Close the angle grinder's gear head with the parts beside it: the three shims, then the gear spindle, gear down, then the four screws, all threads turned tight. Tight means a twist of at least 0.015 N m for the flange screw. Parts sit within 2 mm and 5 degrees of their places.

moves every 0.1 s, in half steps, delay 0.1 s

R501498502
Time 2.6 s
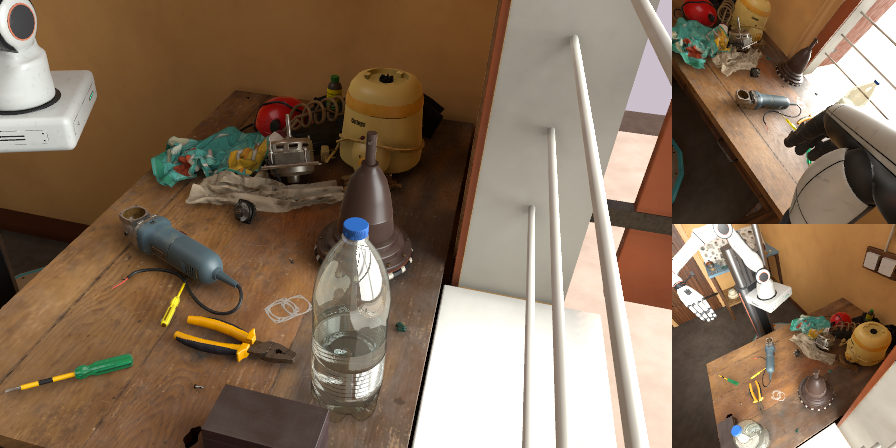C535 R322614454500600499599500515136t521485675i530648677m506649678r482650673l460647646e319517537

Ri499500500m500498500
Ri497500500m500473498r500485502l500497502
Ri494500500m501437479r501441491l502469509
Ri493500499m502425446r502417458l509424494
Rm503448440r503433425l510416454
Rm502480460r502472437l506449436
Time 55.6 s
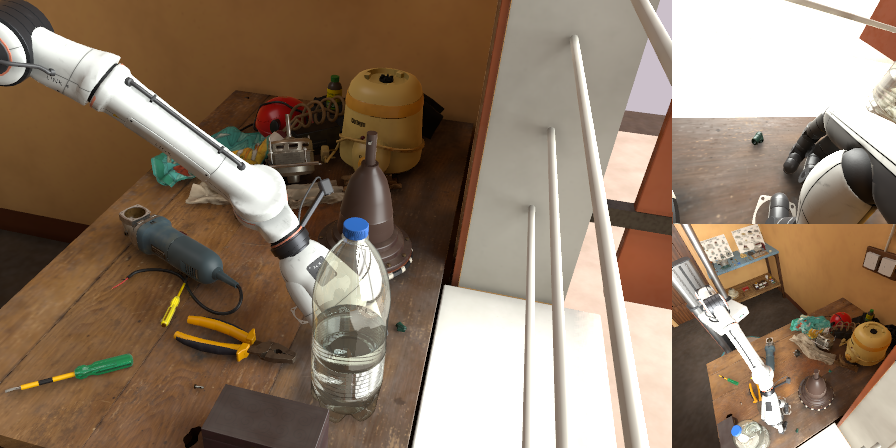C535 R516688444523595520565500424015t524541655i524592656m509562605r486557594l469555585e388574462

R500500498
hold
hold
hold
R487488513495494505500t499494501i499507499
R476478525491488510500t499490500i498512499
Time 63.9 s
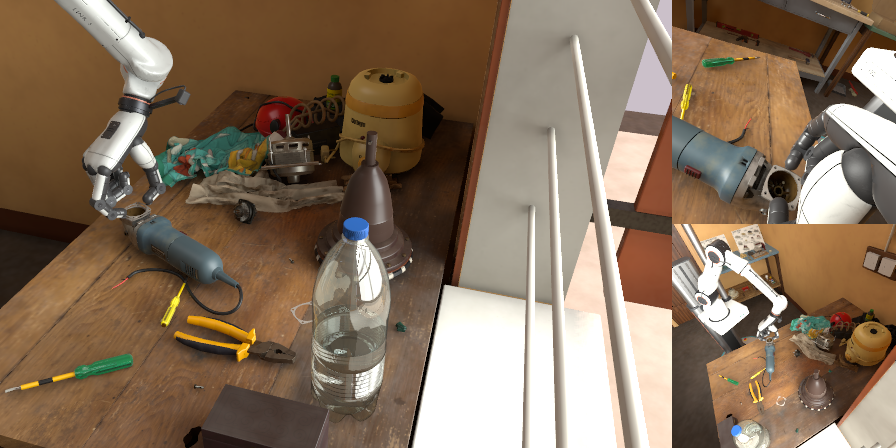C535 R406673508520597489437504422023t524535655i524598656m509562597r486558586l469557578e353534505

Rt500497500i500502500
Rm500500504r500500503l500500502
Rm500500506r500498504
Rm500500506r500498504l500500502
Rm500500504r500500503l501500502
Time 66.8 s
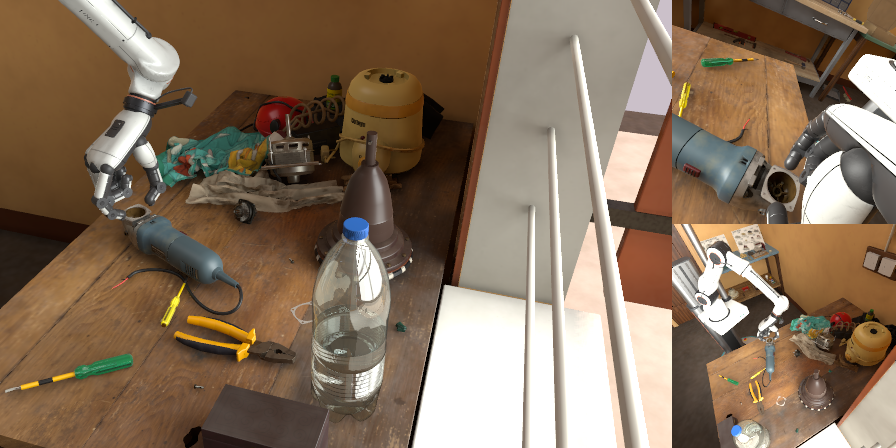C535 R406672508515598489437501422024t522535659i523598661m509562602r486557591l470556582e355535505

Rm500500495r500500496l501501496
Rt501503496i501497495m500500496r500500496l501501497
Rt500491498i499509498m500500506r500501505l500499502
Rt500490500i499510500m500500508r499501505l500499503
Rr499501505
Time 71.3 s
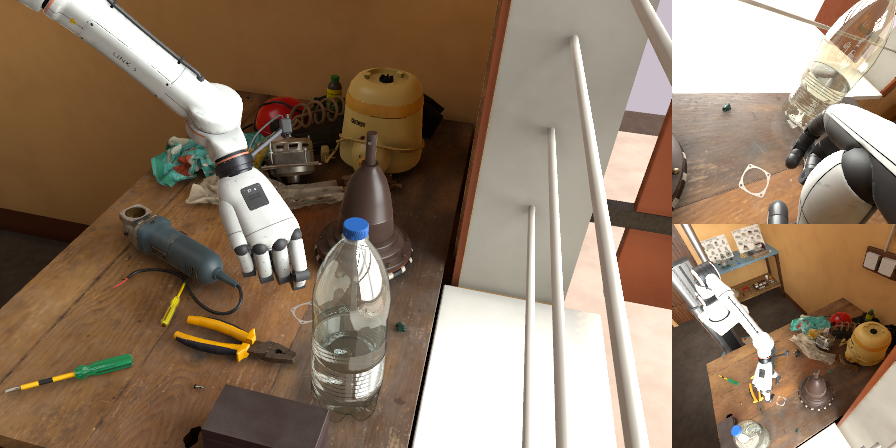C535 R488670454514599509553501415027t523533655i524601657m509562605r486557594l469556585e375547472

R505534495
hold
hold
hold
hold
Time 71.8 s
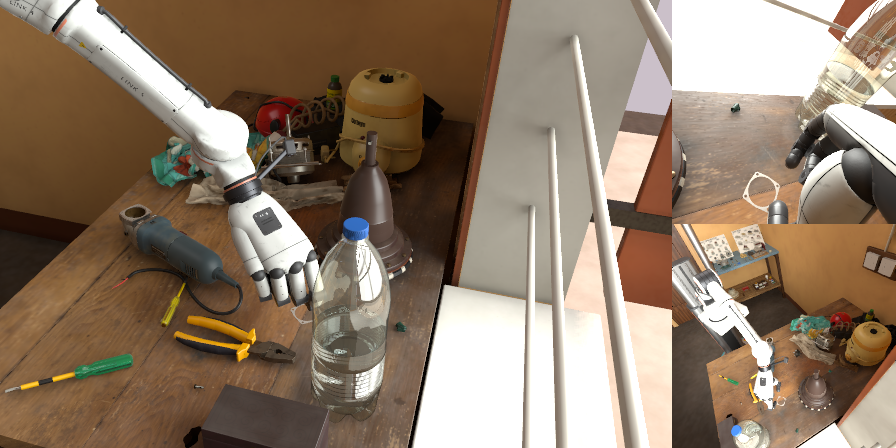C535 R490676452515598509555499417027t523533655i524601657m509562605r486557594l469556585e377550471

hold
R498500501
hold
hold
hold
R512522503500506500500
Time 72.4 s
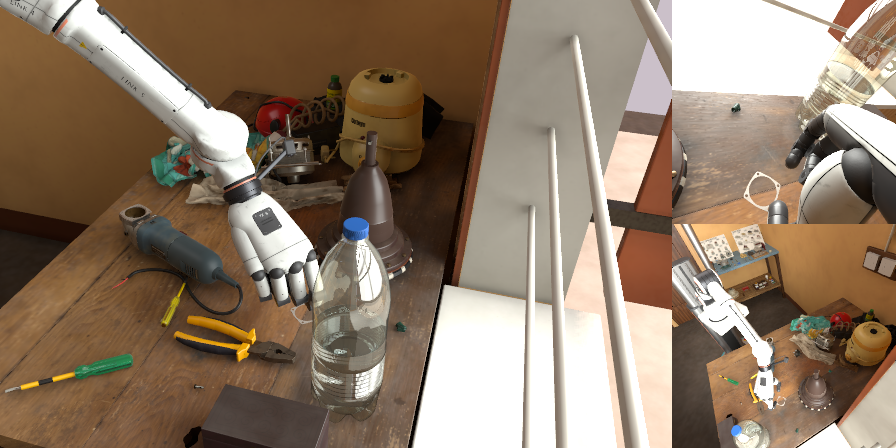C535 R490676453516598509555499417027t523533655i524601657m509562605r486557594l469556585e377550471

R523548505500510500500
R519558506500508500500
R509542504
R501522502
hold
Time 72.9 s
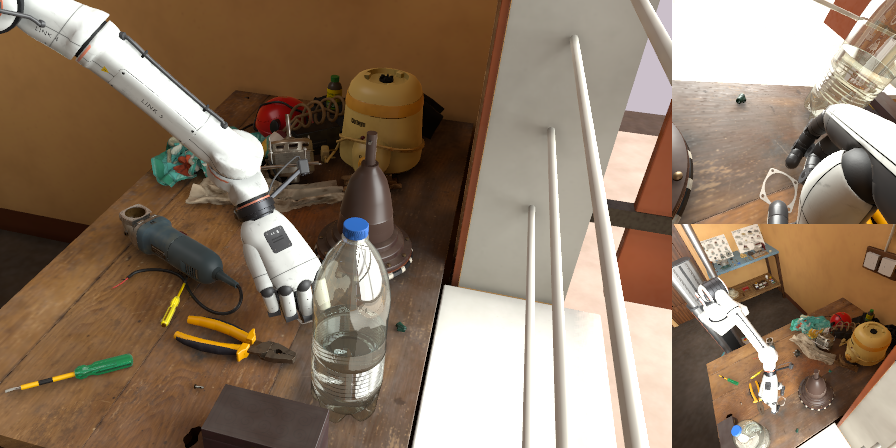C535 R494687454516598509551500414027t523533655i524601657m509562605r486557594l469556585e383560473

hold
hold
R500502500
R500504500
R498504500
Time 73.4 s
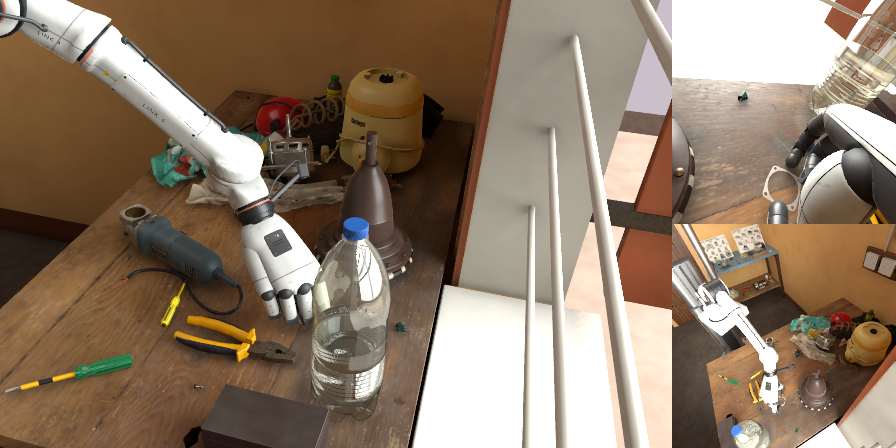C535 R494688454516598509551499414028t523533655i524601657m509562605r486557594l469556585e383561473

hold
R498504500t500499500
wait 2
Rt501505501i500497500
Rt501507501i500495500
hold
Rt500499500i500499500
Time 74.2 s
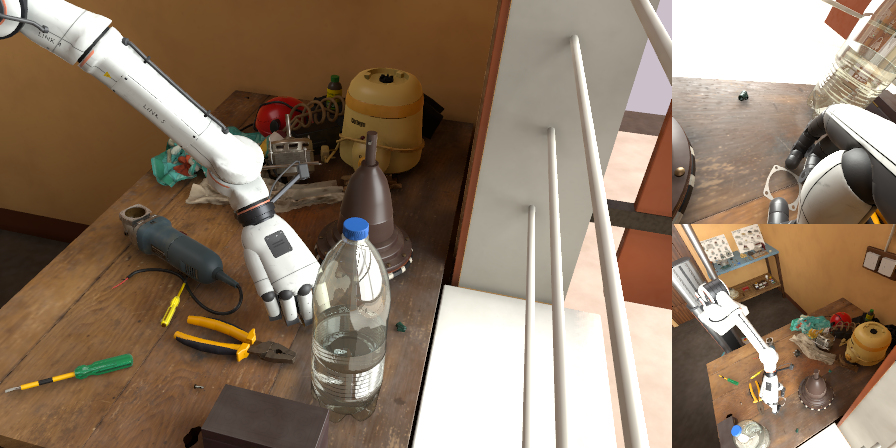C535 R495688454516598509551499414023t524535654i524598657m509562605r486557594l469556585e383561473

Rt500501499i500498499m500500498r500500498l501500498
Rm500500496r500500496l501500496
Rt500502500m500500495r500500496
R496498499i500498500m500500495r500500496l500501497
R496474499
R498440500m500500497r500501497l500501498
R500402500t500503499i500497499
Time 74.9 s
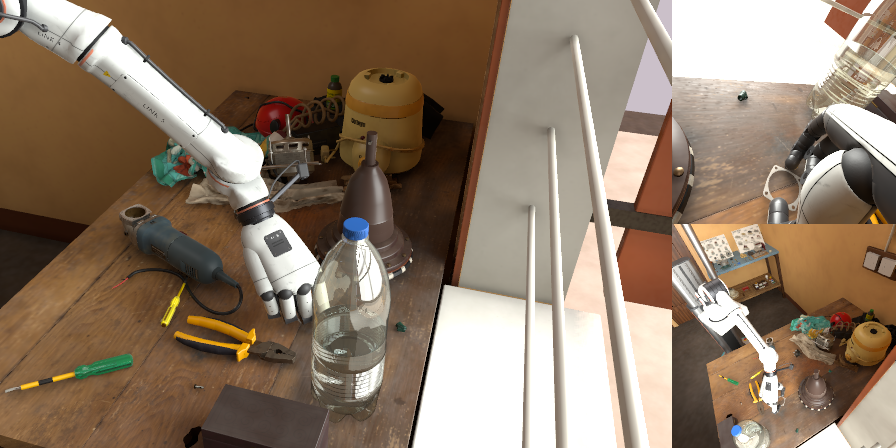C535 R494685454516598508551499414023t524535655i524598657m509562598r486557588l470557580e381557473

R498382501
R490376506501504502500l501500499
R476384515501510502500
R442416536500522502500
R409456555500534502500
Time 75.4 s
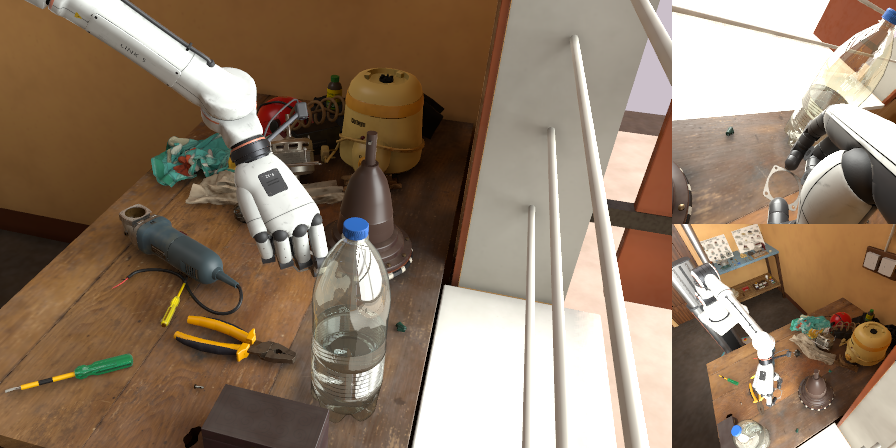C535 R491655456517598508546499411023t524535655i524598657m509562597r486558586l470557578e369540475

R394484568500540502500
R392494569500542502500
R392500567501542502500
R390500569501542504500
R387500570501544504500
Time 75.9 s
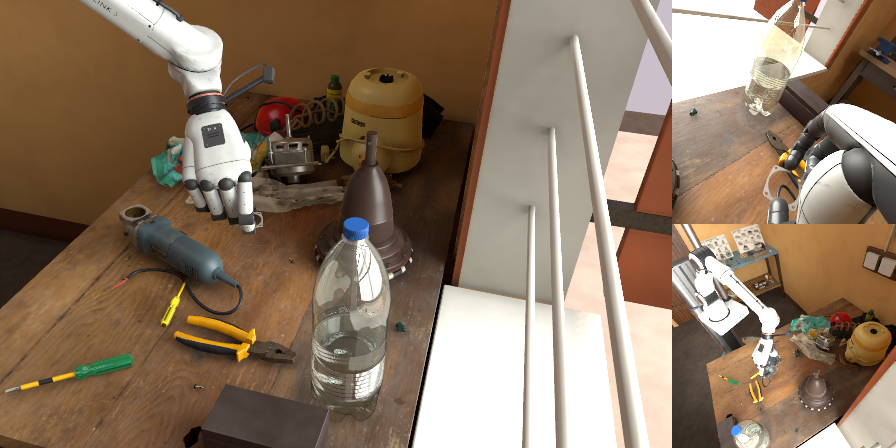C535 R463651474520598502509500400023t524535655i524598657m509562597r486558586l470557578e358531486

R387500570501544504500
R390502567501542504500
R390500569501542504500
R390500567501542504500
R390502567501544504500
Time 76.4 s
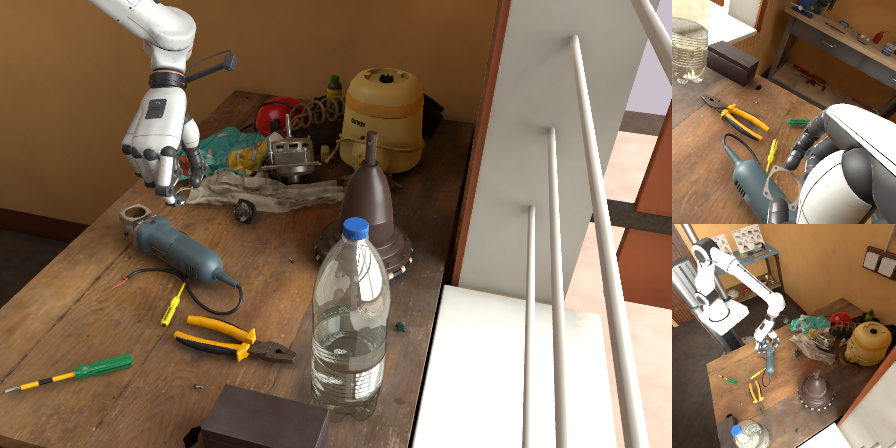C535 R433651493519598494470500405023t524535655i524598657m509562597r486558586l470557578e351527495

R390502569501544502500
R394510566501540502500
R419540547503530505500
R446570530503522505500
R473574512
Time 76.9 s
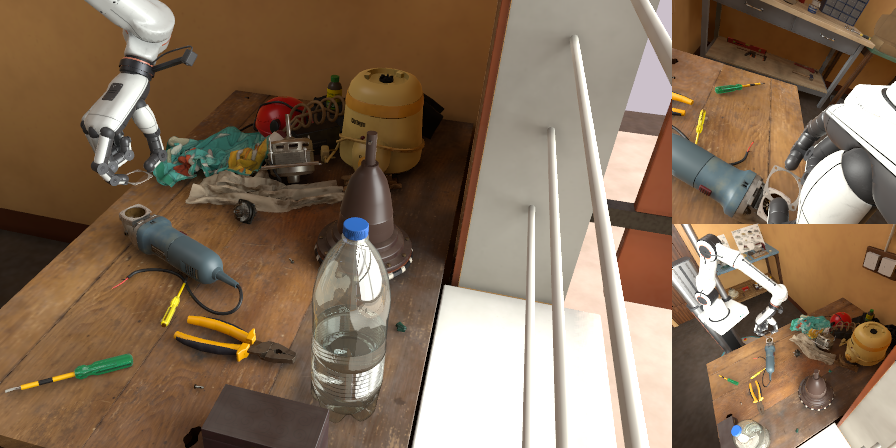C535 R407657508516598488439500421023t524535655i524598657m509562597r486558586l470557578e349530503

R489558504
R497530497
hold
R499498498
hold
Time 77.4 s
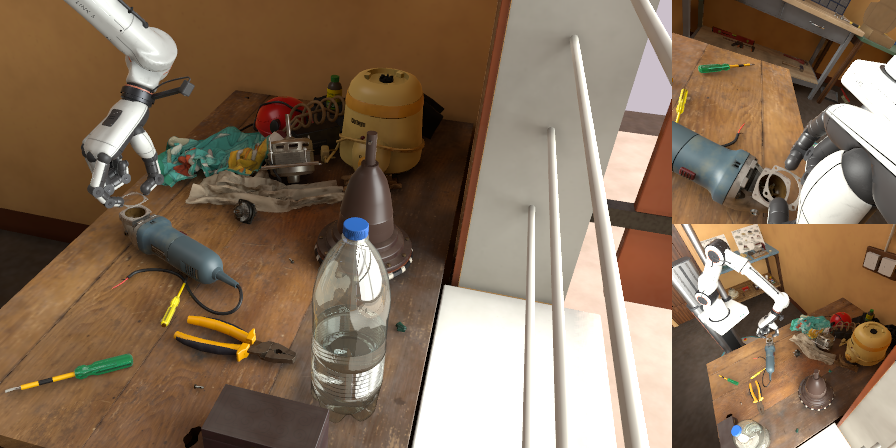C535 R405668510514598488437500422023t524535655i524598657m509562597r486558586l470557578e353533505

R499500498
R504510493501500496500
R507518487501500494500
R505520489501500496500
R501516494
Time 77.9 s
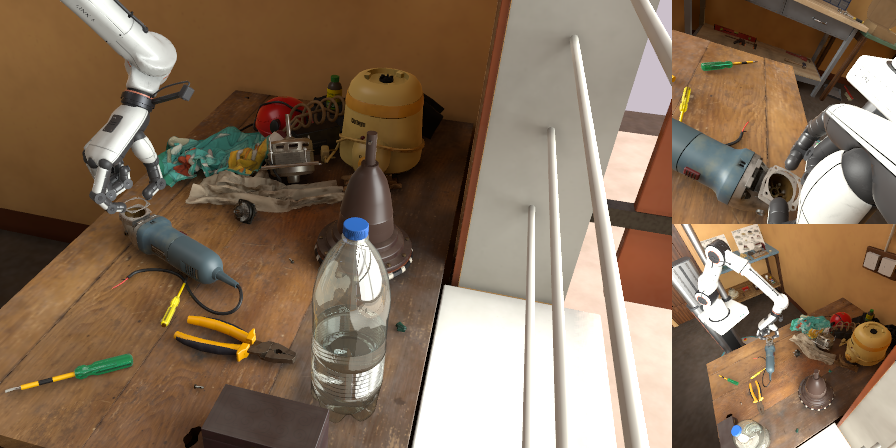C535 R407671508517598489437502422023t524535655i524598657m509562597r486558586l470557578e354534505

R499510498
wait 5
R499498498
hold
hold
Rt500501500i500498500
Rt500499500i500499500
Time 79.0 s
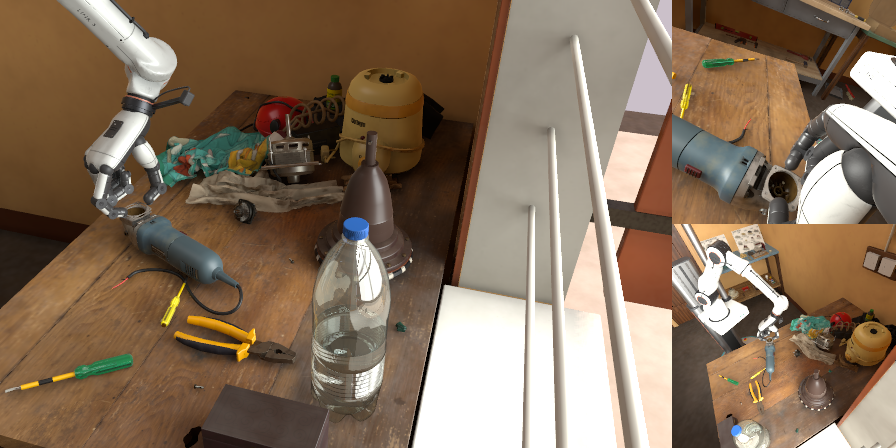C535 R407672508517598489437502422023t524535655i524598657m509562597r486558586l470557578e354535505

R499498498i500501500
Rt500498500i500502500
Rt500497500i500503500m500500501r500500501l500500501
Rt500498500m500500505r500500503l500499502
Rm500500506r500498504l501498504
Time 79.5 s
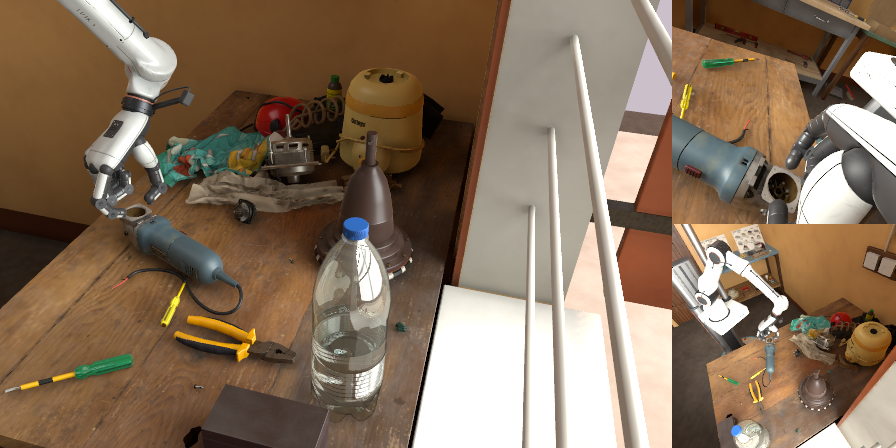C535 R407672508517598489437502422027t524532655i524600657m509562599r486558588l470557579e354535505

Rm500500506r500500503l501498504
Rr500500503l500500503
Rm500500502r500500503l500500502
Rl500500502
hold
hold
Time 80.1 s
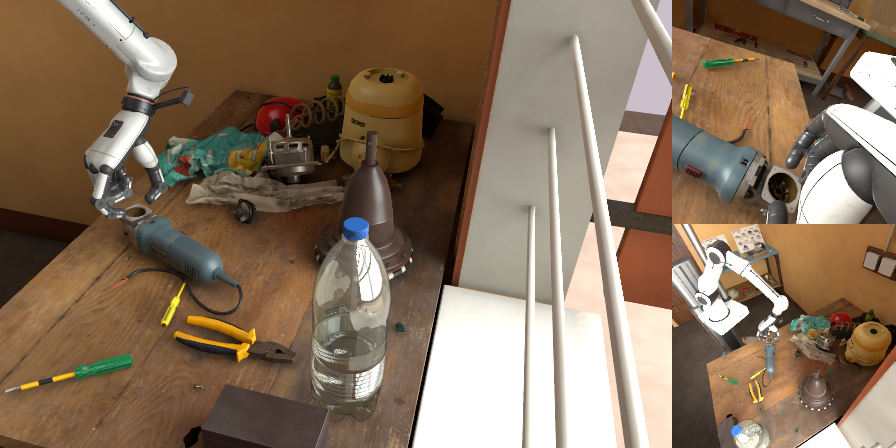C535 R407672508517598489437502422028t524532655i524601657m509562605r486557593l470555584e354535505

R499476498
R499452498
R500440498
R500444498
R499464498
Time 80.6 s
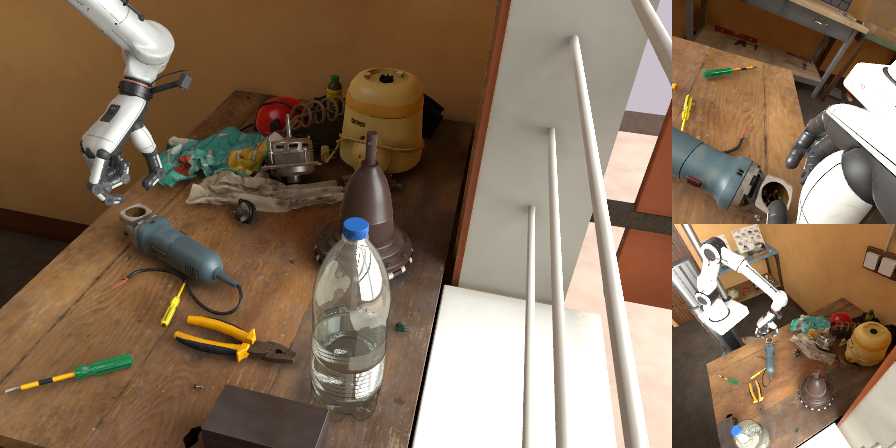C535 R407661508517598489437502422028t524532655i524601657m509562605r486557593l470555585e349529502

R499488498
hold
hold
hold
Rt500497505i499505507
Rt500485517i497520518
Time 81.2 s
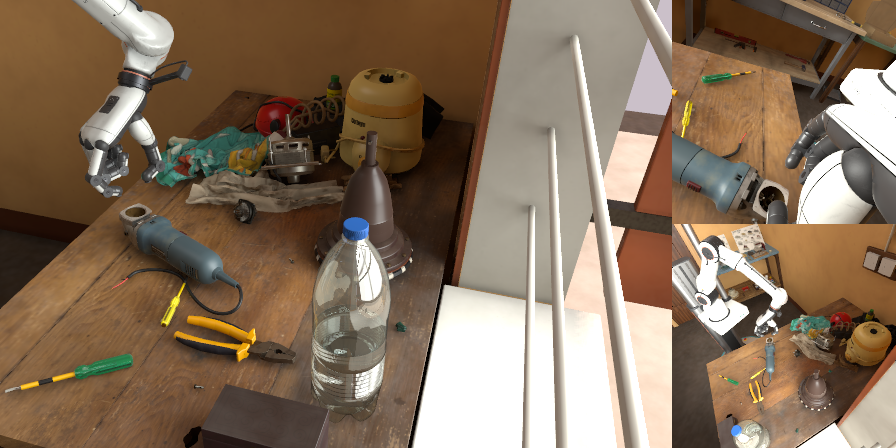C535 R407660508517598489437502422028t524532655i523601657m509562605r486557593l470555585e349529502

Rt502472522i498536519
Rt501463514i500534510
Rt499469502i501523500
Rt497483498
Rt497493498i500504499
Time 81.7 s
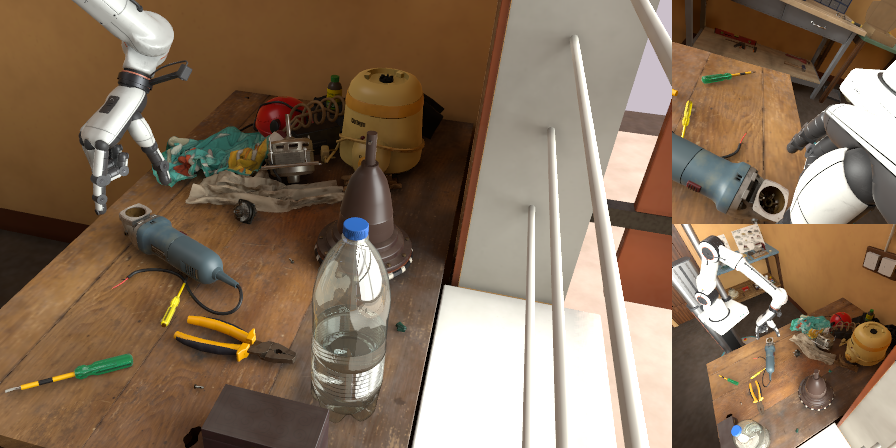C535 R407660508517598489437502422094t524488676i521646677m509562605r486557593l470555585e349529502

hold
hold
R506500499502484500500t500506502i500497501
R517500498503466503500t500512502i500492502
R525502498503450507500t500514501i500489502
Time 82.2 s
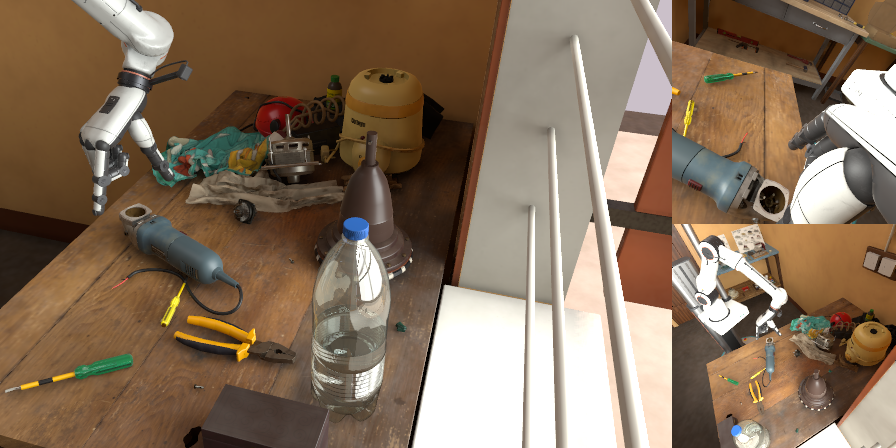C535 R408660508517598491444502417094t521488676i521647677m509562605r486557593l470555585e348528501

R529504499502440509500t500510500i500489501
R533504499502436509500t500508499i500489500
R535502500500434508500t500510500i500490500
R535502500500434508500t500511500i500490500
R535504500498434508500t500511500i500490500
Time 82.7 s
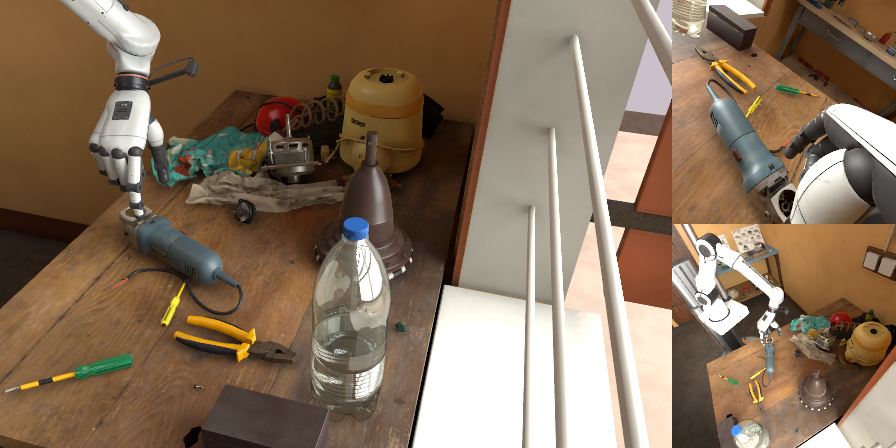C535 R417662509510599501499501400066t522507677i521627678m509562605r486557593l470555585e345526500

R537504500498434508500t500510500i500490500
R538504503496434507500t500509500i500490500
R549506503497434505500t500509500i500489500
R563508504497436503500t500499500i500500499
R583512505498442501500t500507499i500492499m500500499r499501499l500501499
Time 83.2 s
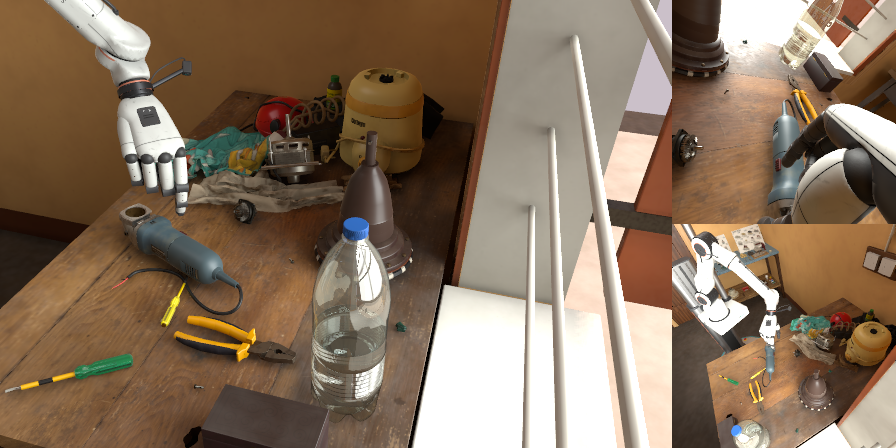C535 R429664510500600502558501419042t522522677i521610678m509562605r486557593l470555585e345525496

R597516508498454500500t500501500i500497500m500500501r499501501l501500500
R586518508500468498500t500504500i500495500m500500501
R563516504501480496500t500506499i500494499m500500499r501500500
R531508499t501517498i502484498m500500496r500500496l500500497
R509502498501498496500t500502500i500498500m500501500r500499500l500501500
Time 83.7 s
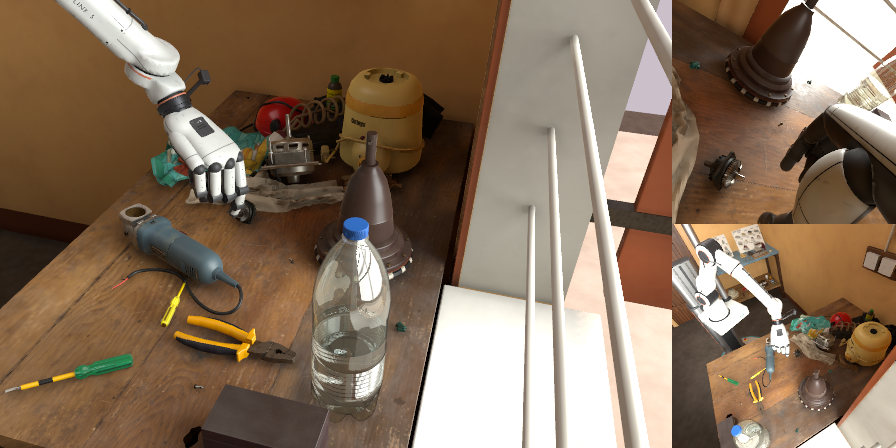C535 R449668512498600500582501443032t522529676i522603677m509562604r486557593l470555585e355531496

Rt499495501i499506501m500500502r500500501l500500501
Rr500500502
hold
R501498502
R510498517500502500500
